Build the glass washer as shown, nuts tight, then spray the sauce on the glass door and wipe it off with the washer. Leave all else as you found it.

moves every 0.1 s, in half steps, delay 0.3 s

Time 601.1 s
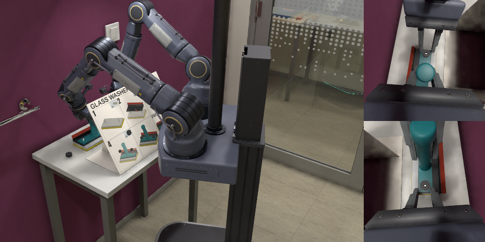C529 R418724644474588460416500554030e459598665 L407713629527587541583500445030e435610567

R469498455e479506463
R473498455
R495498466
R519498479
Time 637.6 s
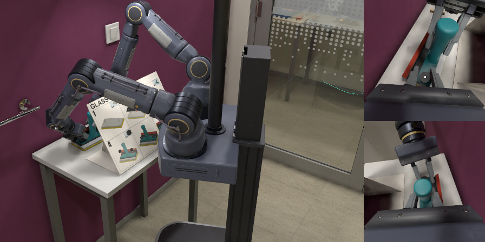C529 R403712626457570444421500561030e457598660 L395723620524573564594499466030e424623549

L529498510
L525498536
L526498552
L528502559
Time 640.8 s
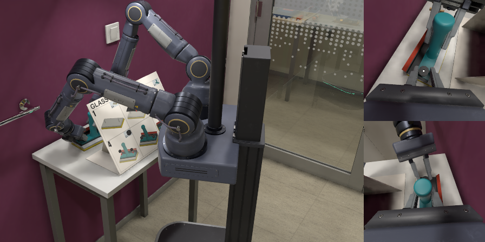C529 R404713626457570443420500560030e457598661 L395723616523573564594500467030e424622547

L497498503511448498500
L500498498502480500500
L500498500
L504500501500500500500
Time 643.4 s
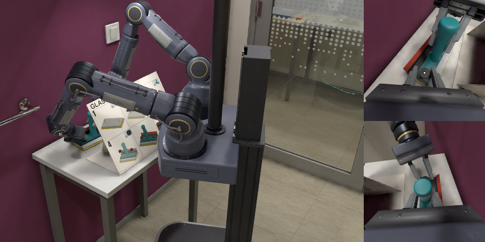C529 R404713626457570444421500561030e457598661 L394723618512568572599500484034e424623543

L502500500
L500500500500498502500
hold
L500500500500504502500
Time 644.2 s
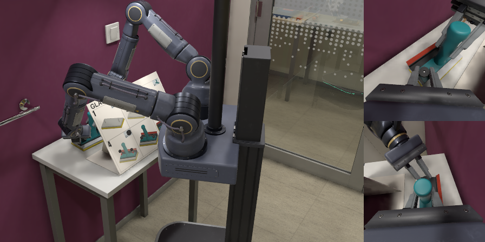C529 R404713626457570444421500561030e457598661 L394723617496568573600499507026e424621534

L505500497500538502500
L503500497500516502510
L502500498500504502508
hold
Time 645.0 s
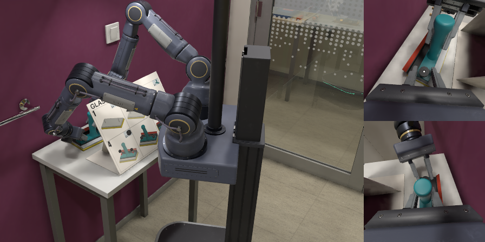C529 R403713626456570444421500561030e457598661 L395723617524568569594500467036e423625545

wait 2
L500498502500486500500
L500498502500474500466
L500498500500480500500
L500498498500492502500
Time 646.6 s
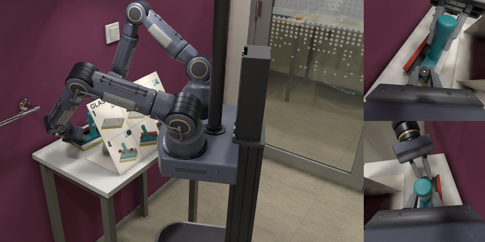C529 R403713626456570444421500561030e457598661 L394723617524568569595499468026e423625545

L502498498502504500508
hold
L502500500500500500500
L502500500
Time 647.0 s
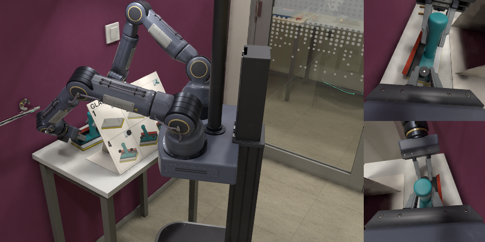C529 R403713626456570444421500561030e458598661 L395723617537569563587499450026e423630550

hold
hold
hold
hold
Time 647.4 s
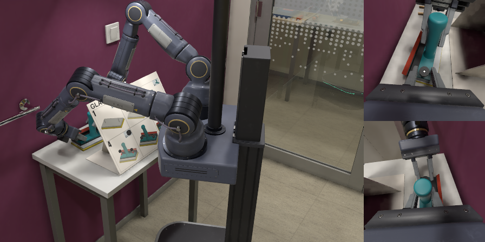C529 R403713626456570444421500561030e457598661 L395723617537568563586499450034e422630550

L500498502500466500500
L497498503502432500500
L496496501502416502500
L496498499500422502466
L501500496498450500500
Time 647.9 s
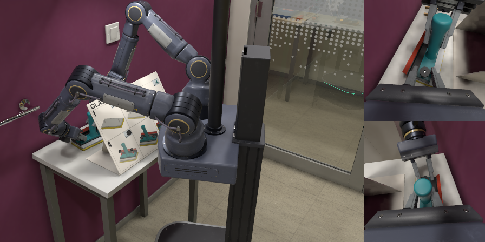C529 R403713626456570444421500561030e458598661 L394723617526568568593499464034e423628548

hold
hold
L500498500500500500500
hold
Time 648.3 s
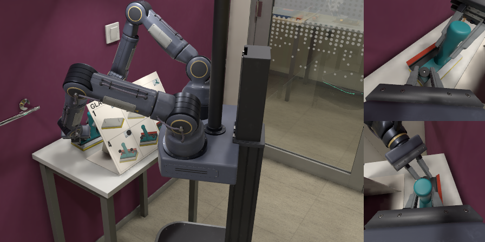C529 R403713626456570444421500561030e457598661 L394723617494568573600500508026e424621535

L500498500500504500500
L500498500500520500500
L502498500500540500500
L502498498500550500500
L502498498500552502500
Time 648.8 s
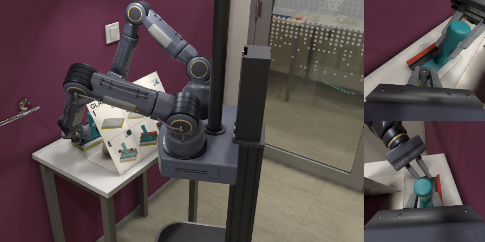C529 R403713626457570444421500561030e457598661 L394723617496568573600500506025e424621535

L505498497500556502500
L505498497500554502500
L503498497500534500500
L503500497500512500510
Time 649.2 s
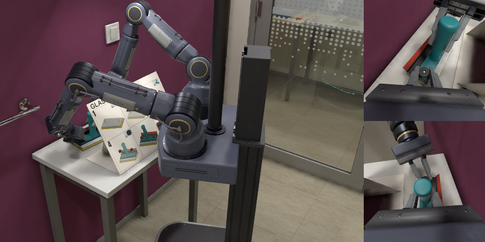C529 R403713626456570444421500562030e457598661 L394723617521568570596500472026e424623543

L502500498500504502508
hold
hold
hold
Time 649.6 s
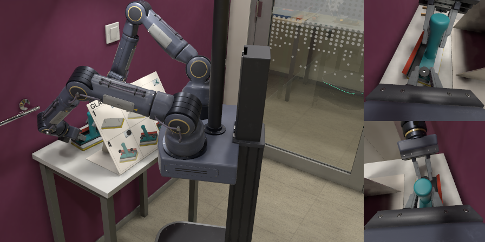C529 R403713626456570444421500562030e457598661 L394723617534568565589500454026e422629548

hold
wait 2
L500488492500492500503
L495476483500482500506
L488460469500472500500
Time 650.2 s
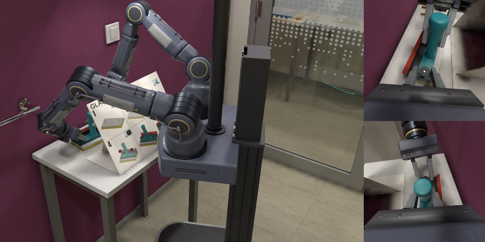C529 R403713626456570444421500561030e457598661 L395723617535568564588500453034e423629549

R506506499 L486452462498464502509
R506492499 L479450455495462505500
R506474499 L477454452494464507503
R500448498 L476456450492466507500
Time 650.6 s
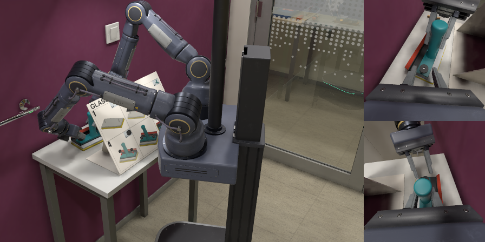C529 R403713626456570444421500561030e457598661 L393717612524568569594500467043e424623544

R500430498 L472454447492464509503
R502420500 L472452447492464509500
R503420503 L473454445492464509503
R503420505 L474454448492464509500
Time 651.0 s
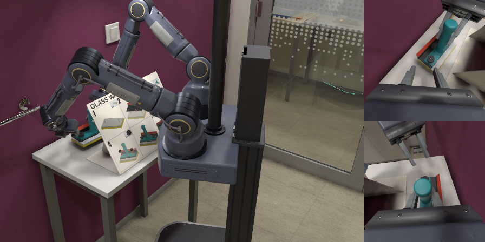C529 R404706626458571444421500561030e461594659 L387708602502572569600504493049e430608535

R502418509 L474454448492464509503
R502416511 L478454450494466507500
R504416511500498500500 L479454453496466507503
R504414511 L483454454498466510500
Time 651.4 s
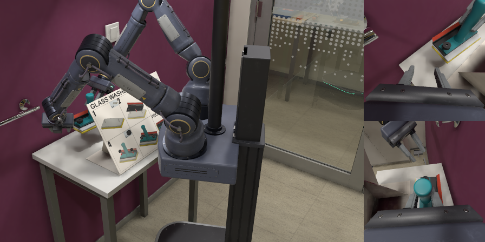C529 R404689627457571444421500561030e471584657 L381698591479576562597510520055e438597529

R504412511e550470488 L487452454498466510500
R502412509 L489450455500466510500
R501412504 L491448457504466511505
R502416500 L493448458506466511500
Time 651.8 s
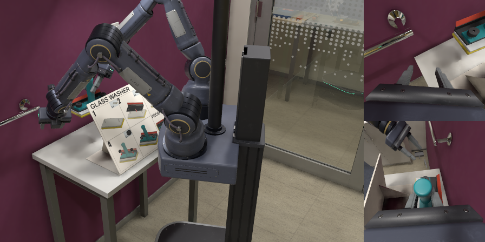C529 R405671629458571444420501560030e484576655 L377688580460575553588517543058e447588526

R501416496 L495444458508466512503
R500422492 L498446459510468512500
R498422489 L500444459511468515500e532508425
R499422485 L504442460511466515500e535506440
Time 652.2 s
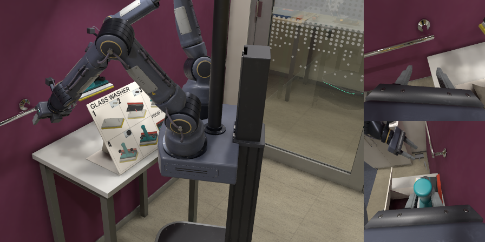C529 R405655630458571444420501560030e494570653 L375679572444571544575521562063e456582519

R499420485500500500500 L505436464513466517505e538502455
R501432486 L509436465517468518500e538496465
R500450490 L511436468519470518500e539490478
R501476494 L511440468517470518500e537488489
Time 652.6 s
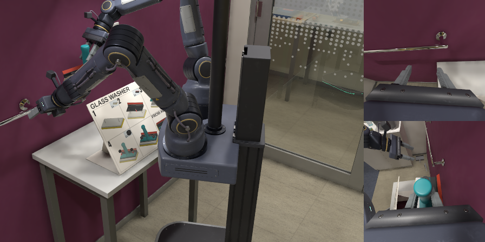C529 R404637628458571444420501560030e501568653 L375665563427560531553522582071e464582505

L511442466517468518505e537486498
R502496500 L513440468517470518500e536484504
L515440466517470518500e535482507
L515440466517470518500e535482509
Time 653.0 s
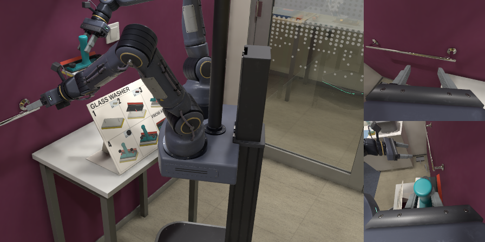C529 R404629626458571444420501560030e504568653 L376652555414546519530516594076e473580500

L515444468515470515504
L512454474512476513500
L510466480510484510500
L507480487505490505500
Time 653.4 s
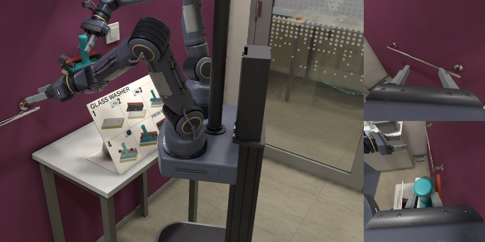C529 R404628626458571444420501560030e504568653 L379640548406533504506506600080e481576501

L503492497502496502500
hold
L502500500
hold
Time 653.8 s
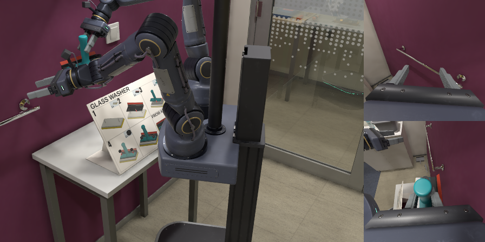C529 R404628626458571444420501560030e504568653 L381634544404528495495500600080e486574503

hold
hold
L504498499
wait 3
B500501501
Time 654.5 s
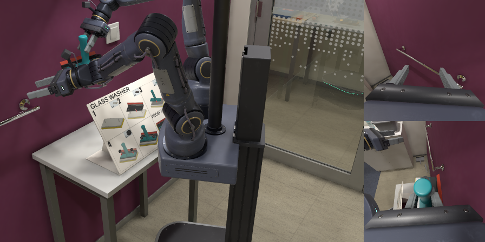C529 R404628626458571444420501560030e504568653 L381634545404528496495500600080e485574503

B499502504
B498504509
B496507514
B495510519
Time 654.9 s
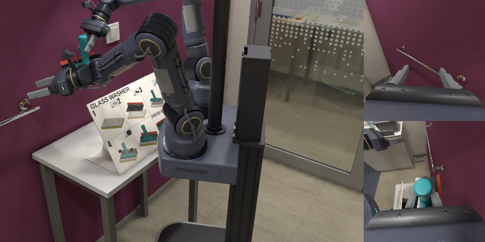C529 R403628625458571443420501560030e504568653 L381634544404528495495500600080e486574503

B493512524
B492514528
B491517533
B489519538
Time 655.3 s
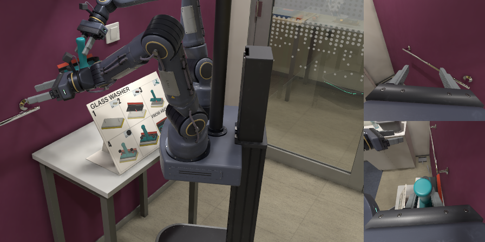C529 R403628616461571442417501556030e502568649 L384634534404528491491500600080e490574498

B488521542
B487523546
B486525550
B484527554
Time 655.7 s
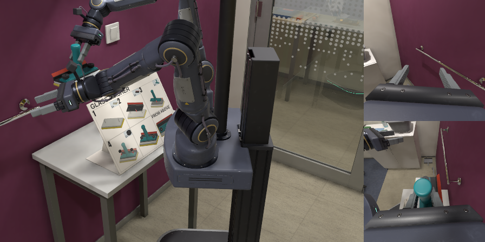C529 R403628595467571438412501547030e499568639 L393634512406528481480500598080e501574488

B483529557
B481531562
L504498499 B481532564
B480534569
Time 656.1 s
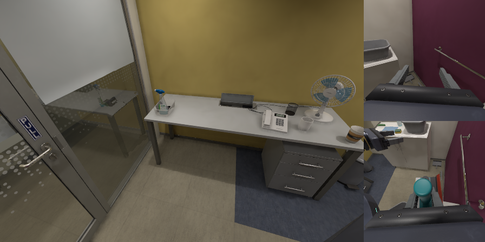C535 R625594111570571499497501400030e543534177 L705600139559528424421500439080e677540246

B479536572
B478536574
B476538578
B475539580
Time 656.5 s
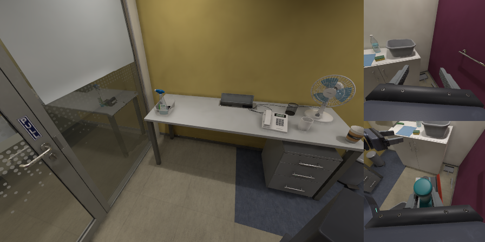C535 R658594135569571512517501401030e563534183 L730600178573528437435500424080e682540276

B475540580
B475541584
B475541584
B474542586
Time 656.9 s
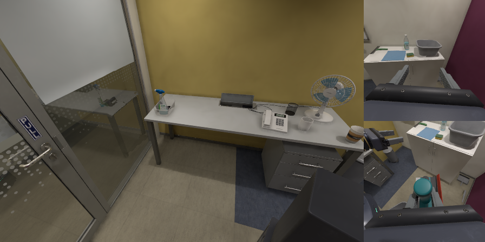C535 R688594170564571528539501408030e585534195 L749600229585528456454500411080e680540313

B474542586
B473543587
B473543588
B473543587
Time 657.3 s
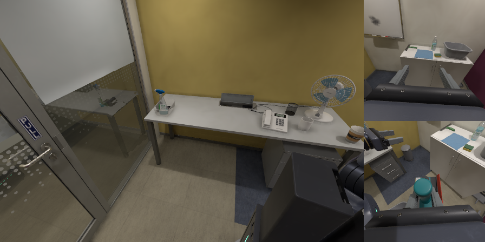C535 R712594216555571543561501421030e606534214 L756600288594528478478500403080e668540352

B473543588
B473543589
B474542587
B473543586
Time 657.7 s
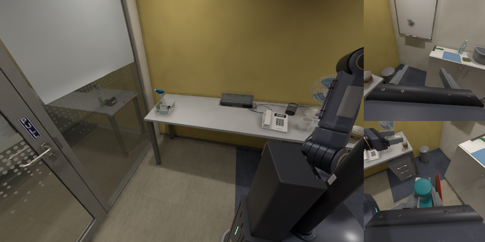C535 R724594268542571556579501439030e621534238 L747600349596528504504500400080e646540387

B473543587
B474542586
B475540583
B475540581
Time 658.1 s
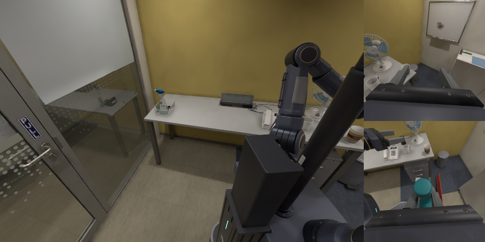C535 R722595321526571565592501462030e630534266 L723600405592528528529500404080e616540416

B476539578
B478537575
B477537576
B478535571
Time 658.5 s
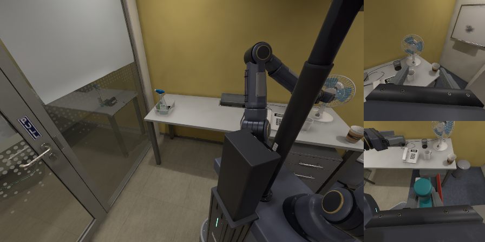C535 R707594369510571569599501485030e632534293 L688600451582528550552500414080e580540435

B480533567
B481532564
B482530561
B483528558
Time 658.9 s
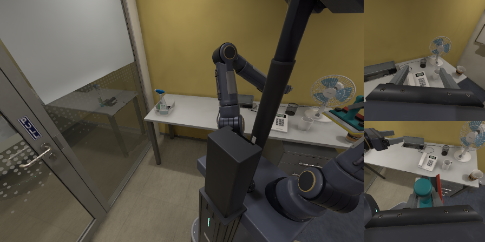C535 R684594407494571570600501507030e627534317 L648600483569528566569500428080e546540444

B484527554
B485526551
B487523546
B489520541
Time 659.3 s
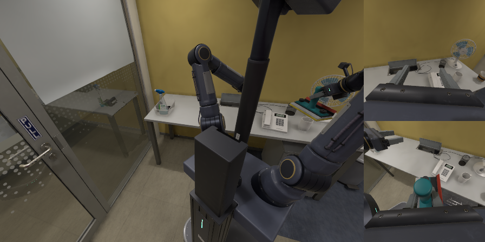C535 R660594434482571568597501525030e620534336 L611600502556528578581500441080e516540446

B490519538
B491516533
B492514528
B493512523
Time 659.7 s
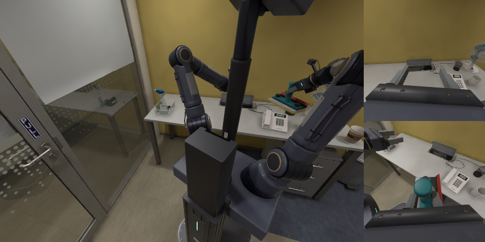C535 R639594451473571565593501538030e612534349 L581600512545528585588500453080e494540444

B495510519
B496507514
B498504509
B499502504
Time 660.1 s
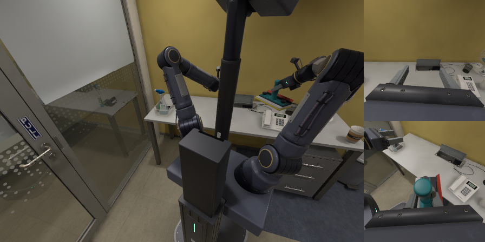C535 R625594460468571562589501545030e606534357 L562600516539528588592500460080e480540441

hold
hold
hold
hold
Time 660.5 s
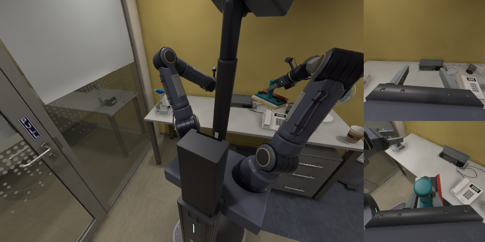C535 R621594462467571562588501547030e604534359 L557600517537528589592500462080e476540439

B501502502
B503508508
B506518517
B509530527
B513541537
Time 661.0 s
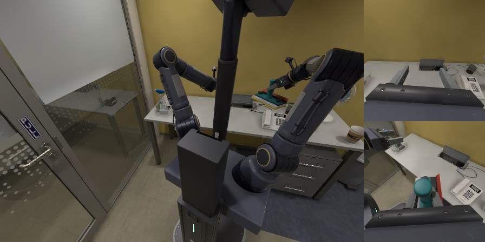C535 R621594462466571562588501547030e604534360 L557600517536528589593500462080e475540440

B515549545
B517555551
B518561556
B518563558
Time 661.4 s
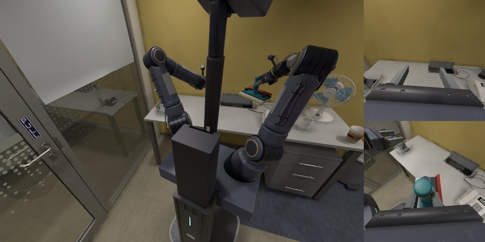C535 R603594482461571558583501555030e596534375 L534600531528528592596500471080e462540445

B518565559
B518564558
B518559555
B516552549
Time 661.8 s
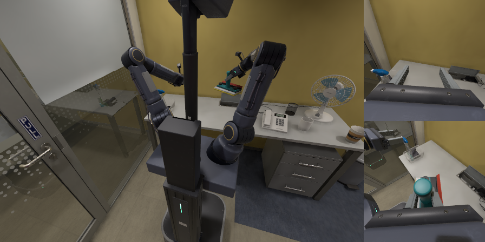C535 R571594509453571552575501567030e577534404 L496600547514528595599500485080e434540452

B514546543
B511536533
B508526524
B505515514
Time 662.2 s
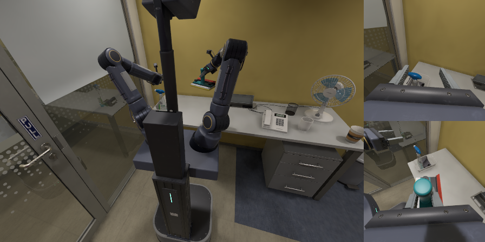C535 R525594535445571543562501579030e553534431 L445600559497528596600500503080e404540455

hold
hold
hold
hold
